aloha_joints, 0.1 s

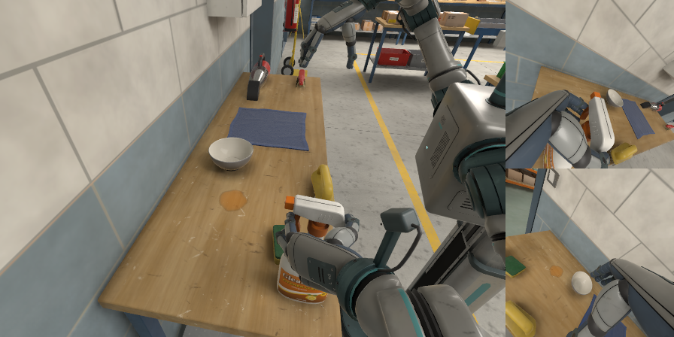R joints 144 35 85 102 82 96 -161, 432 -1 367, 0 0 -100, 92 38 0, 93, tips 15 -10 122, 21 103 119, 4 105 123, -13 105 119, -28 101 98. L joints 147 125 69 112 -23 -108 81, 364 379 229, -1 -93 -36, -94 -11 32, 75, tips 16 -4 123, 24 -94 122, 5 -93 123, -12 -88 119, -28 -88 105. Torso joints 745. Camera 370 676 553, 27 -74 -62, -93 -36 1
[2.570, 2.182, 1.208, 1.955, -0.403, -1.886, 1.412, 0.81, 0.016, -0.004, 0.123, 0.024, -0.094, 0.122, 0.005, -0.093, 0.123, -0.012, -0.088, 0.119, -0.028, -0.088, 0.105, 2.506, 0.617, 1.478, 1.784, 1.439, 1.674, -2.814, 1.00, 0.015, -0.010, 0.122, 0.021, 0.103, 0.119, 0.004, 0.105, 0.123, -0.013, 0.105, 0.119, -0.028, 0.101, 0.098, 0.745]

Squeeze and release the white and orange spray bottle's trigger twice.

[2.592, 2.187, 1.190, 1.952, -0.415, -1.866, 1.371, 0.84, 0.015, -0.001, 0.123, 0.023, -0.097, 0.122, 0.005, -0.094, 0.123, -0.012, -0.093, 0.119, -0.029, -0.093, 0.103, 2.507, 0.616, 1.478, 1.784, 1.440, 1.675, -2.814, 1.00, 0.015, -0.010, 0.122, 0.021, 0.103, 0.119, 0.004, 0.105, 0.123, -0.013, 0.105, 0.119, -0.028, 0.101, 0.098, 0.745]
